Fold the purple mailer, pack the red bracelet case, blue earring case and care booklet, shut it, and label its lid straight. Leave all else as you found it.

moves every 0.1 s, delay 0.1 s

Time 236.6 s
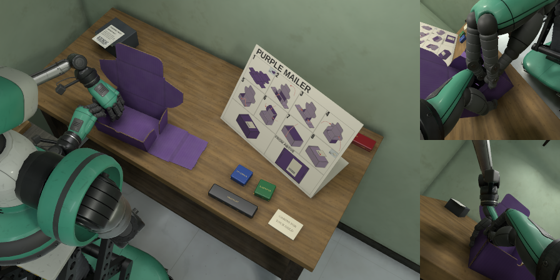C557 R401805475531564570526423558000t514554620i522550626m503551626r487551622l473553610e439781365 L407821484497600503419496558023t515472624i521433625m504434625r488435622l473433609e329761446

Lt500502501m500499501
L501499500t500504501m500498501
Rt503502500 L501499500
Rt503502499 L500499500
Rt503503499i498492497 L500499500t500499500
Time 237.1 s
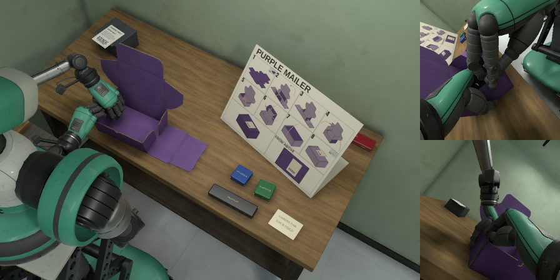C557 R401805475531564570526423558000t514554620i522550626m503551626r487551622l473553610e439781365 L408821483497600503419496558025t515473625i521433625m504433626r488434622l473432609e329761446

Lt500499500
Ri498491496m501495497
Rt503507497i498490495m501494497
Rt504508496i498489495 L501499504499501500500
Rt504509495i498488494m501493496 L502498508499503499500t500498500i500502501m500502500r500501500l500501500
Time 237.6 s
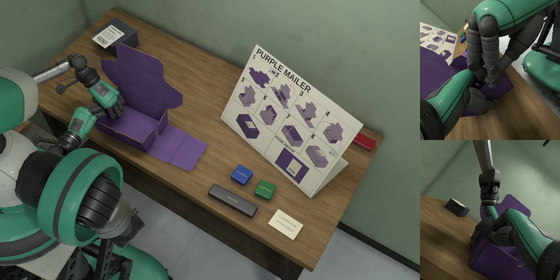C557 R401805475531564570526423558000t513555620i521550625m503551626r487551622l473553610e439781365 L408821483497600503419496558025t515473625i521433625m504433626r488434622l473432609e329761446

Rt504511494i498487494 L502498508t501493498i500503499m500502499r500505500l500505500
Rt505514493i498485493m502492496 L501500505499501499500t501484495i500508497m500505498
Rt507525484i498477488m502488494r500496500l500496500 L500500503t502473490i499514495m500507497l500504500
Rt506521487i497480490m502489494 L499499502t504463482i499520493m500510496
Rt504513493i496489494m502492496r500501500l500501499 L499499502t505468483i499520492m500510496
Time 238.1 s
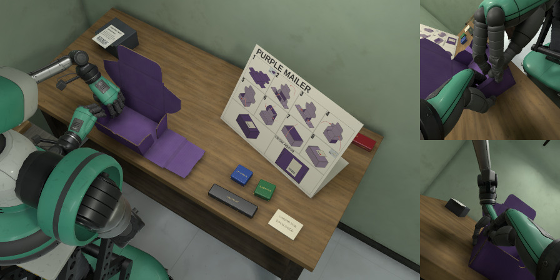C557 R401805476531564570526423559000t513557618i522546624m502549625r487549622l472551610e439781365 L408821486499600501420498560006t515460621i521439624m504438624r488438622l472437609e332760448

Rt504507496i498491495m502495497 Lt505471484i499520491m501512495r500508497l500502500
Rt504513493i496489494m501493496 L500499501500500499500i500521491
Rt504519488i494488494m501491495 L499500502t506470483m500512495l500503500
Rt506522484i496482490m501489494 L499500502
Rt507523484i497477489m501488494r500496500l500496500 L499500502
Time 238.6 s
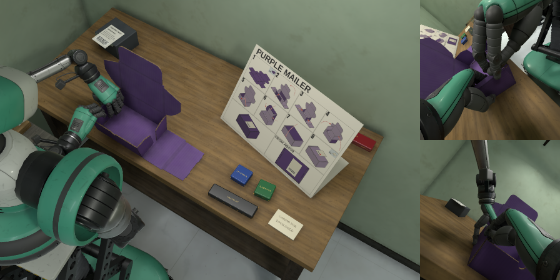C557 R401805476531564570526423559000t514558618i522548624m504550625r487551622l473553609e439781365 L407821487500600501420499560003t517459622i526441624m504441623r487441621l472440609e332760448

Rt505515491i497485493m502491496r501500500l500500501
Rt503506498i499491494m501494497r500501500l500501500 L499499501
Rt501504499i498489493m499493497r500498500l500498500
Rt499492505i498499497m499498499r500501500l499500500
Rt498486507i498505500m499500500r500501500l500501500
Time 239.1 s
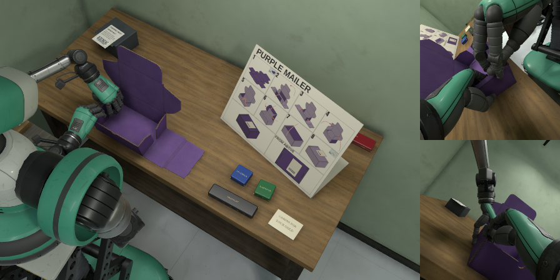C557 R401805476531564570526423559000t515559619i525545622m504549625r487549622l472551609e439781365 L407821488500600501420499560003t518459622i527441624m503442623r487442620l472441609e332760448

Rt498485506 Lt501469482i493521490
Rt499483506i499503501m501501501
R500494498t503513491i497484494m502491496r500496500l500497500
R500485497t506524481i496478490m502488493
R499482496497501502500t506518486i498484493m501490494r500498500l500499500 Lt499468482i490522490
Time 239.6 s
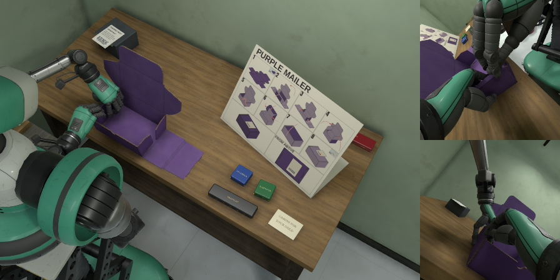C557 R401804475531564570526423559000t513559620i520549623m503549626r487549622l472551609e439781365 L407821488500600501420499560003t519460622i530442624m503442623r487443620l472441609e332760448

R499485495493501505500t504504497i500492497m501496497r500502500l500502500
R499489495490501506500t502483505i501508501m501507500r500508500l502506500
R500493496489501506500t502480506i500510503m501506501r500505500l500508500e497500497 Li497520490m502511495r501505498
R500495496489501506500t501479506i500509502m500508501r500507500
R501496496489501506500i501510503m500506502r500504500l500503500
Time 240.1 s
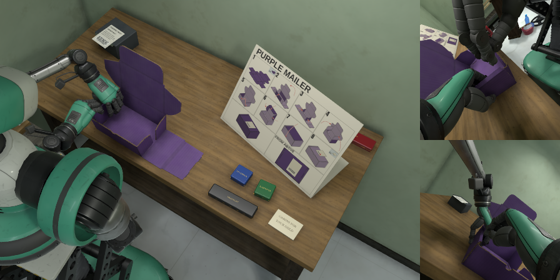C557 R400798472525577559533436569000t514557618i521549623m503550624r487554622l473557609e438782362 L407821488500600501420499560003t517460622i526442624m504442623r488442620l472441609e332760448

R500497496489501507500t500476506i501512503m500510502r500506500l500505500 Li493521489m500510495
R500497496489501507500i502513504m499508502l500503500
R500497497489501506500t499475506i502514504m499511502r500504500l500505500e496499505
R501498498489501506500i503514505m499507503r500502500l500502500e503498512 Li497520490m501511494
R501499499488501507500t498473506i504517505m499512503r500504500l500504500e506497516
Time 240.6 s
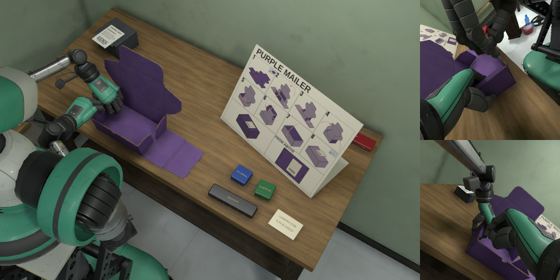C557 R400797470516589542541456580000t514554616i522547622m503553623r487561622l473563609e434782362 L407821487500600501420499560003t516460622i522442624m504442623r488442620l472441609e332760448

R501500499488501507500t498475506i504517506m500509503r500502500l500502500e506496517
R500500500488500507500t499485503i501510502m501508501r500504500l500504500e506495517 Li495522489
R500501500488500507500t501496501i499503500m501503500r500501500l500501500e507495518
R500501500488500508500t502494501i499505499m501506500r500505500l500505500e507494518
R500501501488501507500t502490501i499509499m501510500r500510500l500510500e507494518 Lt502469483i499520491
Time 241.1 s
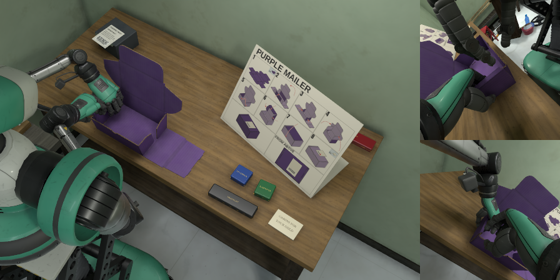C557 R400798469504598521546480586022t512528622i525566627m503565626r487565622l473567609e438780371 L407821488499600501420499560003t516460622i521441624m504442623r488443620l472441609e332760448

R500500501491500505500i498509499m500510500r500510500l500510500
Rm500506500 Li497522490
Ri498502500 Li492522488
Rt501499501i499501500l500501500 Li495521489r501505498
Ri499500499 Li501518492
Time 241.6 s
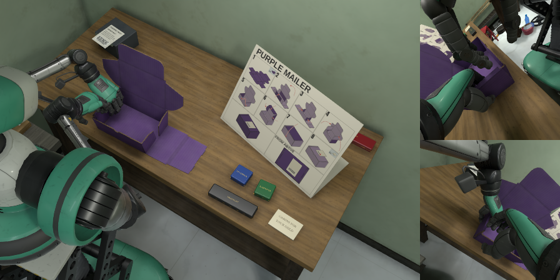C557 R400798469498599511547492588042t514518623i522576626m504575626r487576622l473577609e439778376 L407821488499600501420499560003t514460622i519442624m504443623r488444620l472441609e332760448

R499502503500501500500t501500501e503498504
R498505506500502500500e503496508 Li499519491r500502499
R499507506e504496508
R499509503e506498505 Li502518493
R500510501e505500501
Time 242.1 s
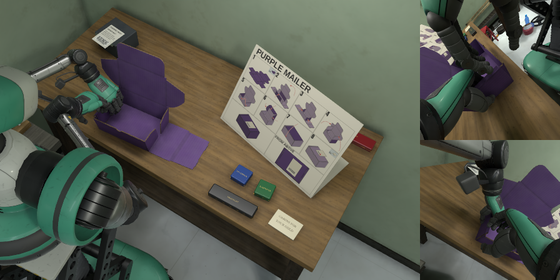C557 R399801471498599511549491587042t515518624i521575625m504575626r487576622l472578609e440777379 L407821488499600501420499560002t514460622i516441624m504443623r488444619l472441609e332759448

R500510500e502500499 Lt504467482i503520492m501513494
R500507500 Li502522491l500503500
hold
Rm500502501
Rm500503502 Li497525488r500501500
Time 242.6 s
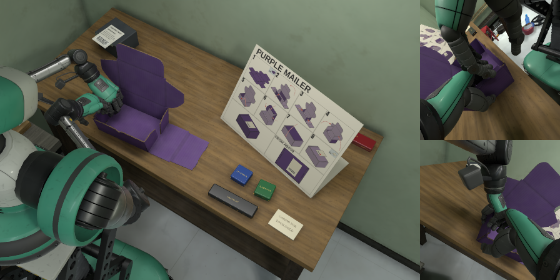C557 R399803471498599512549490587041t515518624i521575625m504573624r487576622l472578609e442776379 L407821488500600501420499560003t516460622i523441625m504443623r488445619l472443609e332759448

hold
Rm500504503
Rm500504503
R500500499m500505503
R500494499
R503492499m500505502
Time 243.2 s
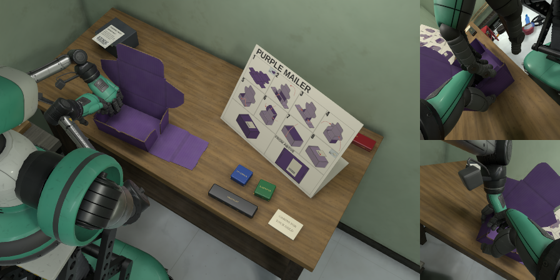C557 R399802471498599511549491587042t515518624i521575625m504576626r487576622l472578609e442776379 L407821488500600501420499560002t516460622i522441625m504443623r488445619l472444609e332760448

R506492498500499500500m500500499
R507499498500499500500m500498499
R505505498m500497499
R503508499
R501509500
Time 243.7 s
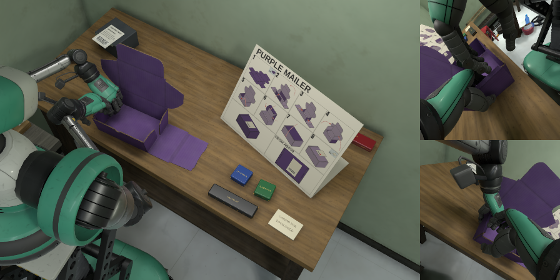C557 R401802470498599511548491587043t515518624i521575625m504576626r487576622l472578609e443777378 L407821488500600501420499560002t516460622i522441625m505443623r488445619l472444609e332760448

R500507500
hold
hold
R499508500 Lt501466481i498524488m500513493
R499509500i500501501m500501500
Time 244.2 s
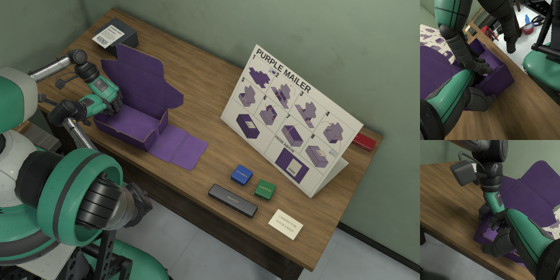C557 R402803470498599513548490587042t515518624i521575625m504575626r487576622l472578609e444777377 L407821488500600501420499560002t516460623i522442625m504444623r488445619l472444609e332759448

R499510499
Li499523489m502514492
Rm500502500
L501499501500500500500
Ri501501502 Lt501469484i499520491
Rm500502500 Lt500474488i499517492m503513493r500500501
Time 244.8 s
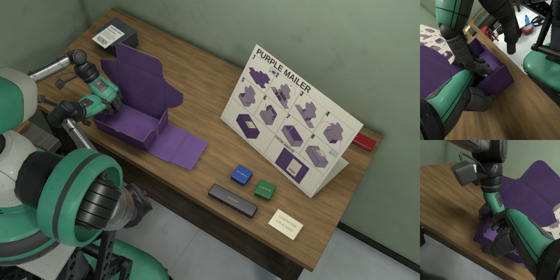C557 R401803470498599514548489587042t515518624i520575625m504575625r487576622l472578609e444777377 L407821487499600501420499560002t515460623i521442625m502444623r488445619l472444609e332759448

Lt499481492i500512495m503510494r500499501
Ri501502501 L502500501t500493498i501504499m501503499r500499500
Rm500502500 Lt501500499i501499500m499499500l500499500
Ri501502500 L502500500t500500499i501498500m499498500r500499499l500498500
Lt500500499i501498500m499498500r500498500l500497500
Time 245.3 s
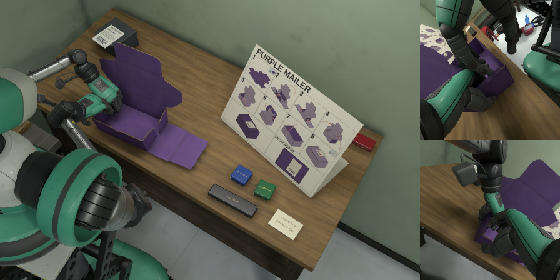C557 R401803470498599514548488587042t515518624i521575626m504575625r487576622l472578609e444777377 L407821487499600501420499560006t515463623i520441625m502444623r488444620l472443609e332759448

Rm501502500 Lr500499500l500498500
Ri500502500
Lt500502501i500499500m502498501r500496502l500496500
Lt500499500i500501499m503498501r500500502l501500500
Ri500502501m500501501 Lt500492498i500505499m502500501l500502500
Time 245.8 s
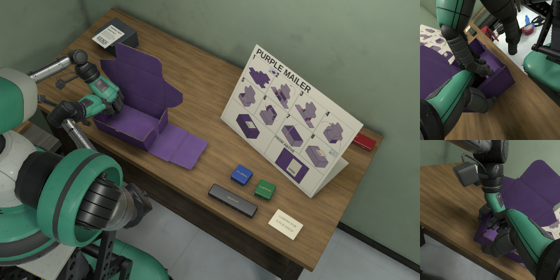C557 R401803470498599514548488587043t515518624i521575625m504576625r487576622l472578609e444777377 L408821487500600501420499560011t515466623i521438625m502441624r488442620l472440609e332760448

Lt501485495i500508498m501503499r500503500
Lt501483494i500509497m500504498l500501500
Lt501486495i500507498m500503499l500501500
Lt501490497i500504499m500501500
Lt501493498i500503499m500500501
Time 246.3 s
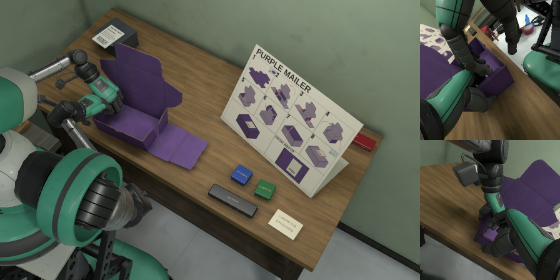C557 R401803470498599514548489587043t515518624i521575625m504576626r487576622l472578609e444777377 L407821487499600501420499560005t515463623i521442624m504443623r488444621l472442609e332760448

Ri501502502 Lt501492498
Rm499500500 Lt502484494i499507497m500502499
L500500501t503476490i499511496m501504498
Ri501503501 L500501501t505465480i499518492m501507496
L500501501t505464478i499519491m501508496
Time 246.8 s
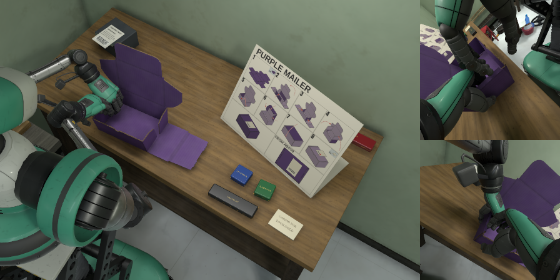C557 R401803470498599514548488587042t515518624i521575626m504575626r487576622l472578609e444777377 L407821487499600501420499560004t516462623i520442624m504443624r488444621l472442609e332759448

Ri501503500m500500499 Lt505464479i499521491m500510496r500502500l501501500
L500501501i501522490
Ri501503500
R500510500
Rm500500501 Lr501506498
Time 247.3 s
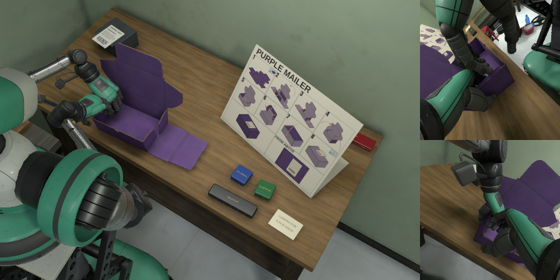C557 R401803470498599514548489587042t515518624i521575625m504575625r487576622l472578609e444777377 L407821488500600501420499560003t516460623i522442625m504444624r488445622l473443609e332759448

hold
Ri501503501m501501501
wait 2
Rm500501500 L501501500t503470484i499518493m501508496r500504498
L501501499t502479491i499512496m501505498r500503499
L502501498501499501500t500492497i500504498m500502499r500501500
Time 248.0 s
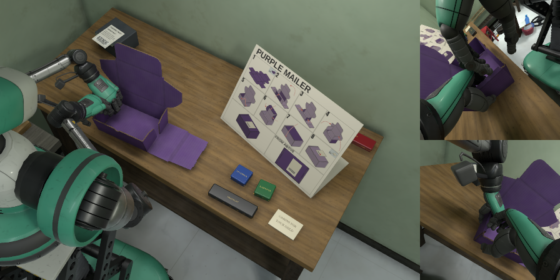C557 R401803470498599514548489587042t515518624i521575625m504575626r487576622l472578609e443777377 L407821487500600501420499560003t516461623i521442625m504444624r488446621l473443609e332759448

L503501498t500499500i500499500m499500500r500499500
Ri500504502 L503501498t500500499i500498500m499499500r500498500l500499500
L503501498500500501500i500499500m500499500r500499500
L503501498t501498499i500499500m500498500r500498500l500498500
L504500498501500501500t501499499i500496500m500496500r500496500l500495500
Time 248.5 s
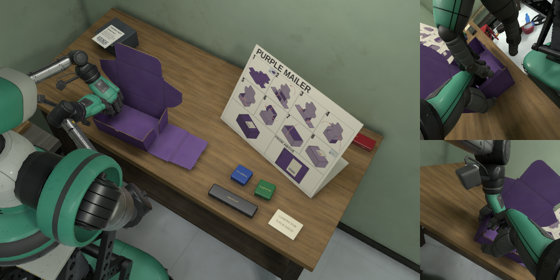C557 R401803470498599514548488587042t515518624i521575626m504575626r487576622l472578609e443777377 L408821487498600502420497559010t515467624i521440625m504443624r488445622l473442609e332760448

Rm500501499 L504500498t501506500i500490501m500491501r500488500l499489500
Ri501504500 L503500498t500506500i501489500r500490500l500490500
L502501499500499501500t500505500i500493500m500495501r500493500l500493500
Ri501504500 L501501500i500499500m500498500
Rm500502501 Lt500500501i500503500
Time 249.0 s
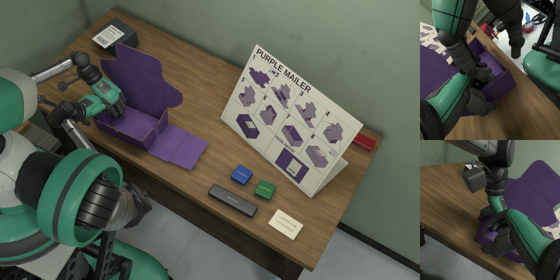C557 R401803470498599514548488587042t515518624i521575625m504575624r487576622l472578609e443777377 L409821485497600502419496559029t515475624i521429625m504433625r488433621l472431609e333760447

Rm500502501
Rm500502501 Lt500493499i500501500m500502500r500503500l500503500
Lt501485496i500505499m501504499
Lt502477492i500510497m501506498
L500500501t504467486i499515495m500509497
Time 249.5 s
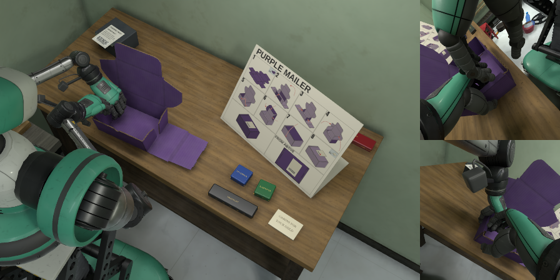C557 R401803470498599514548489587043t515518624i521576625m504575625r487576622l472578609e443777377 L409821486496600502419496559022t515471624i521433625m504435625r488435622l472433609e333760447

L500500501500501499500t505465483i499515495m500508497
L500499502500501498500t504476487i499512496m500508497
Ri500502501 L499499503t504474486i500517494m501513495r500502500l500502500
L499499504500500499500t504474486i500518493m501514495r500505500l500505500
Ri500501501 L498499504t504473486i499519493m500515495r500506500l500505500
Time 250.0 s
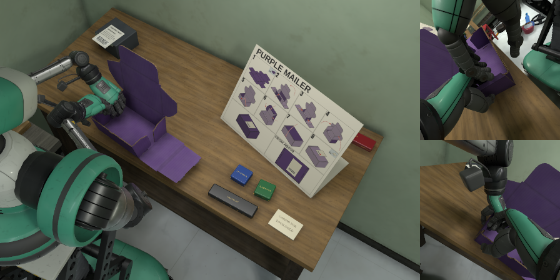C557 R401803470498599514548489587043t515518624i521577625m504575625r487576622l472578609e443777377 L408821486498600502420497559004t515458620i521440623m505438624r488436622l472434609e332760447

L498500504499500499500t504471484m500515494r500506498l500505500
Ri500501501 L498500504t504470484i499520492m500515494r500507497
Ri500500501 L498500504500500499500
L498500504500500499500t504469483m501515493r501504499l500501500
hold
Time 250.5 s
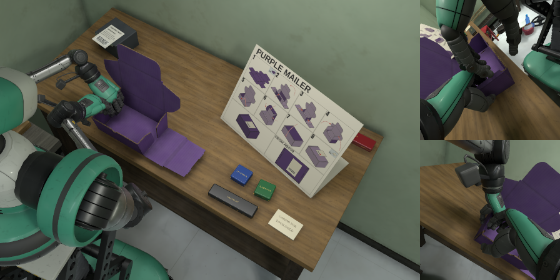C557 R401803470498599514548488587043t515518624i521577626m504576625r487576622l472578609e443777377 L408820487499600501420499560003t516458621i521440624m504440625r487441621l472440609e333760448

Ri500499500
Rm499500500
Ri500499500
Lt502470484i499521491m499516492r500504498
hold
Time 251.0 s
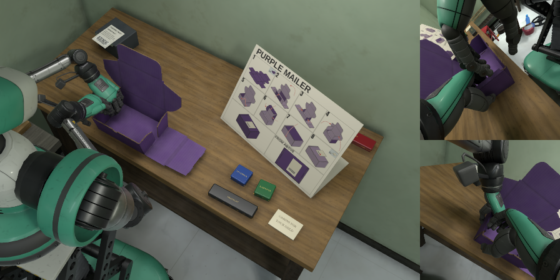C557 R401803471498599514548488587043t515518624i521576626m503576625r487576622l472578609e443777377 L407820487499600501420499560003t517458621i521440624m505440625r488441621l472441609e333759448

R501508499t500499500m500501500r500501500l500501500
R501498498
R502487497497499501500t500497500i500501500m500503500r500503500l500503500
R510482495498498502500i500502500m501503500l500503500
R521484492499497503500m501502500l500502500e520500494
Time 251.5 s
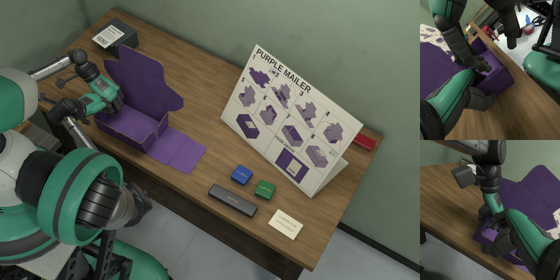C557 R402799470497599512547491588046t515516624i521577626m503578625r487578622l472580609e444777377 L407820488499600501420499560002t517458622i523440624m502442624r488442621l472441609e332759448

R528489490499496503500t500496500i500504500m500503500r500504500l500504500 Lt501470483i497521490m503515491r500502499
R530492491500496503500t500498500i500502500m500501500r500502500l500502500
R529493492500496504500t500495500i500505500m500505500r500505500l500504500
R529494492499496504500t500498500i500502500m500502500r500502500l500501500
R529494491499496503500t500494500i500506500m500506500r500506500l500505500 Lt501471484
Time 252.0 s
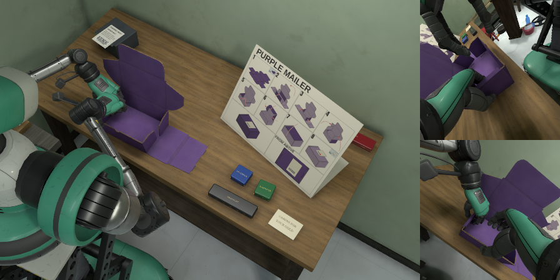C557 R416794465490599511541494591056t515512625i521582626m504582626r487583622l472585609e455777371 L407820488499600501420499560002t517458622i519440624m505442624r488442620l472441609e332760448

R529495491500496503500t500498500i500502500m500502500r500502500l500502500
R530495491500496504500t500494500i500506500m500506500r500506500l500505499
R531495491500496505500t501497500i500503500m500503500r500503500l500502499
R531496491501496506500t501493500i500506500m500506500r500506500l500506498e525492479
R531497492501496506500t500496500i500503500m500503500r500503500l500503499e525490478 Lt500471484m500516490r500501500
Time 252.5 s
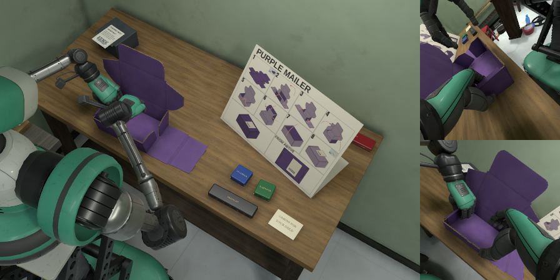C557 R432791460482598510534497594068t515506625i521589626m504589626r487589622l472590609e467776361 L407820488499600501420499560002t517458622i519440624m505442624r488442620l472441609e332760448

R531498491501496507500t500494500i500506500m500506500r501506500l500505498
R531498491501496507500i500503500m500504500r501504500l500502499
R531499491501496507500t500494500i500506500m500506500r500506500l500504498
R532499492501496508500 Lt499472485r501502499
R532500492501497508500t500495500i500505500m500505500r500505500l500506497
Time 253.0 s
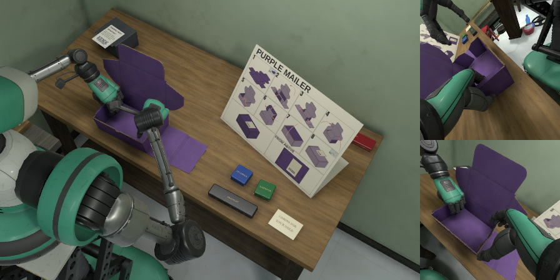C557 R448790455469595510527499596085t515497625i521597626m504597626r488597622l473595607e479770349 L407820488500600501420499560002t516459622i519440624m507442624r488442621l472441609e332759448

R532499491501497508500m500504500l499506497
R531499491501496507500t500496499i500504499m500505500r500505499l499507497
R531499491501496507500t500497499m500504500l499506497
R531499491501496508500t500495499i500504499m500505500r500505500l500505497
R530498492501496507500 Lm498517490r500501500
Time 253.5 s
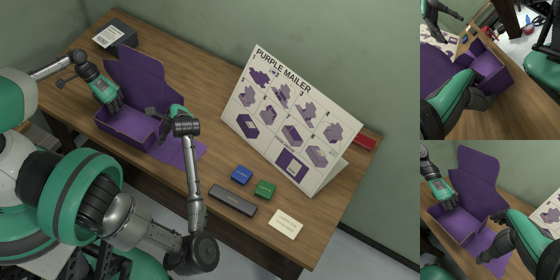C557 R465789450456589510521500598096t515491624i521603625m504604626r487604621l472602603e487762339 L407820488499600501420499560002t516459622i519441624m507442624r488442620l472441609e332759448

R519499496501498504500
hold
R500500500
hold
hold
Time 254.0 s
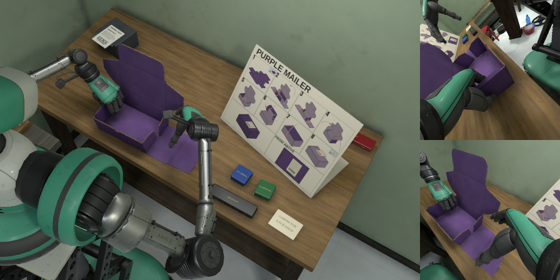C557 R471789449451587509518499598096t515487623i521605624m504606626r488607622l472604602e490759336 L407820488500600501420499560002t516459622i520441624m508442624r488442621l472441609e332760448

Li500519491m497518489r500502499
hold
hold
Ri500501500 Lm502516490
Rt500497499i500505498m500502499
Rt500489495i500512493m500508495r500505497l499502499
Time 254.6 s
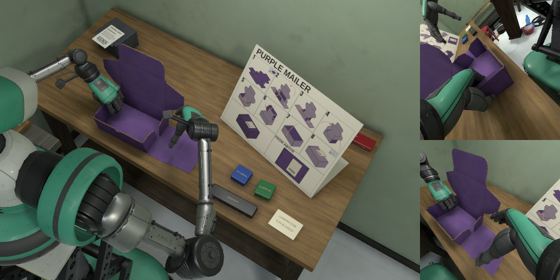C557 R471789448451587509518500598096t515488623i521606624m504606626r488607622l472604602e490759336 L407820488499600501420499560002t515459622i519441624m502442623r488443620l472441609e332760448

Rt500482489i500517489m500515490r500511493l499508495
Rt501482487i500521485m500515489r500519487l499512491
Rt499487489i500513489m500515489r500514489l498517484
Ri500507493m500510492r500508493
Rt497498497r500507494
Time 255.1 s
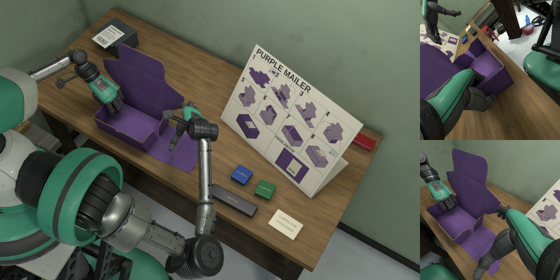C557 R471789448451587509518500598096t515466609i521628610m504625613r487624610l471618592e490759336 L407820488499600501420499560002t515459622i519441624m502442623r488443620l472441609e332759448

Rr500505496l499503497
R500500501500500502500t501502501i500498501m500498501r500501499l500500501 Li501520491m503517490r500501500
R501504503501503508500t502503502i500496502m500498501r500499501
R503508505502507513500t502502502i500497502m500498502
R503511505502508516500t501504503m500499501r500497503l501499502 Lt500470484i495515493m499517489r500502499
